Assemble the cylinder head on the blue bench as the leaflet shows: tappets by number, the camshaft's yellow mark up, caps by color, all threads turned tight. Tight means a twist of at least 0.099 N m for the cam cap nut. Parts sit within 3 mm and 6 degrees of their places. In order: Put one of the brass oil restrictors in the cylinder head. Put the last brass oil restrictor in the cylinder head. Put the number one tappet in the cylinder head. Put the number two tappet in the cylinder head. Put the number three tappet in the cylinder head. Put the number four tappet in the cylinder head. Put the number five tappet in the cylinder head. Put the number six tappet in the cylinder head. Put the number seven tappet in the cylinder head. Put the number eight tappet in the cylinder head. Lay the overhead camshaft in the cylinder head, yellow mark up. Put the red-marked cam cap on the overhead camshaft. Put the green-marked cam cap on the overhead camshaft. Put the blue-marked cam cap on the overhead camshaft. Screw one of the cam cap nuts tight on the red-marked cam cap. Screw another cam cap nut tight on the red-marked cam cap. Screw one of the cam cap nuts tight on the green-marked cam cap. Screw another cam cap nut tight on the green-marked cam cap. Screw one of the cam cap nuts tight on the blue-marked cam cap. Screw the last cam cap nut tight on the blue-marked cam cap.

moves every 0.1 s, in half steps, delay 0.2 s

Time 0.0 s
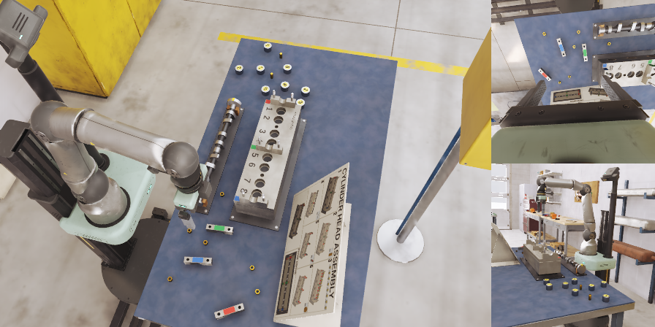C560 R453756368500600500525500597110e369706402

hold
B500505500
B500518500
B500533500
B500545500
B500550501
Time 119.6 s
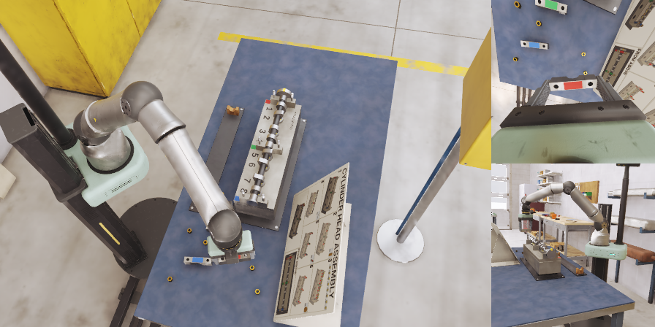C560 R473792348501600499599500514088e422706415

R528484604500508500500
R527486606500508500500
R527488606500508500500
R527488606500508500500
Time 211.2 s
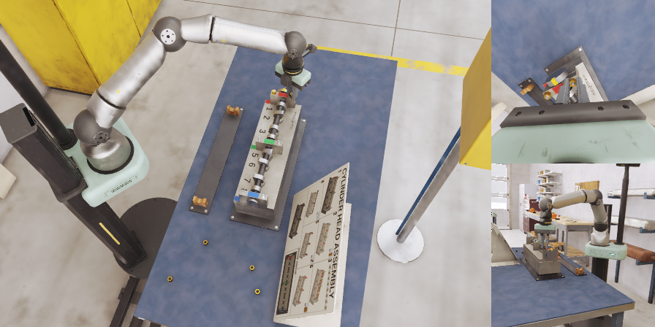C560 R518795488500600500576500435012e428722489

R499500502500500500510
R499500502500500500509
hold
R501500498
R501500498500492500500
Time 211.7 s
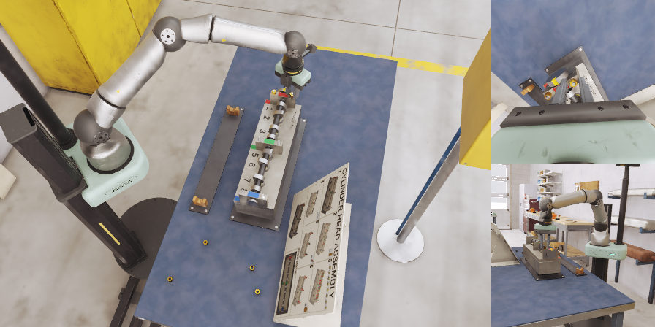C560 R518795489500600500576500435021e428722489

R500500500500454500500
R500500500500412500500
R501500498500394500500
R500500500500392500500
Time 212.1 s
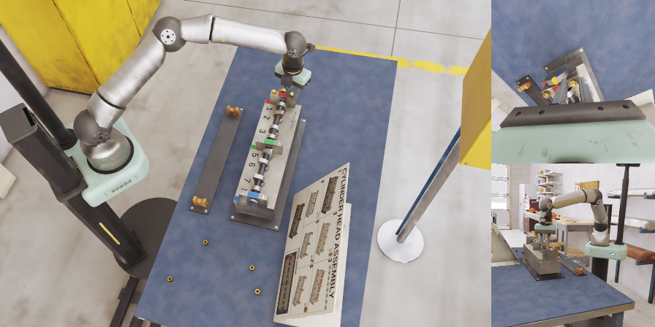C560 R518795489500600500590500456021e429720487

R500500500500392500500e502492486
R500500500499392502500
R500500500499392502500
R500500500500392500500
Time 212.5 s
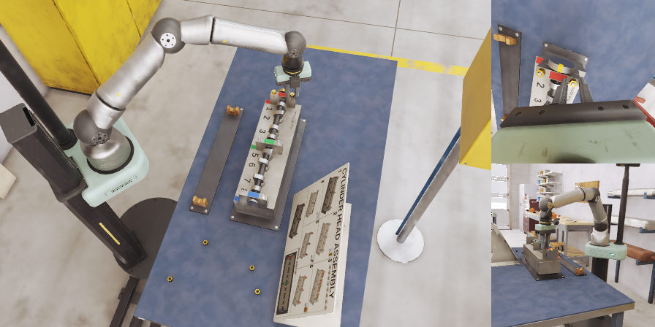C560 R518795489500600500596500527021e429719484

R500500500500392500500
R500500500500392500500
R501500498500390500500
R498498499500390500500
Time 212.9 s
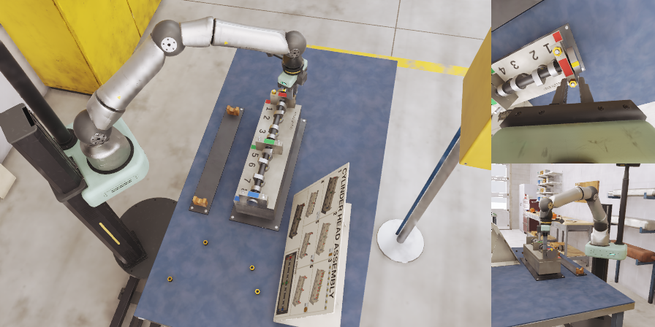C560 R518795489500600499535501594021e430716478

R500500500500392500500
R500500500499392502500
R500500500499392502500
R500500500500392500500
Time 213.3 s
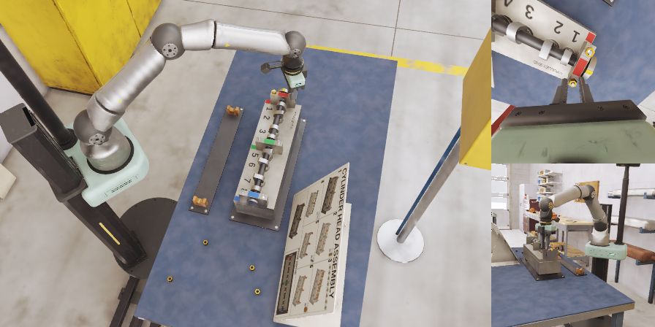C560 R518795488500600500454500589021e431715472

R500500500500392500500
R500500500500392500500
R500500500500392500500
R500500500500400500479
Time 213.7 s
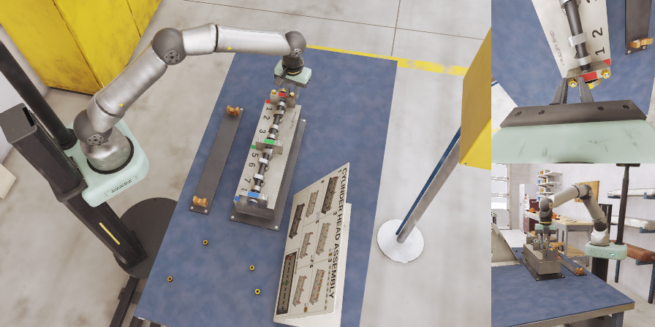C560 R518795488500600499403500525021e433714467

R500500500500438500500
R500500500500478500500
hold
R500500500500508500500
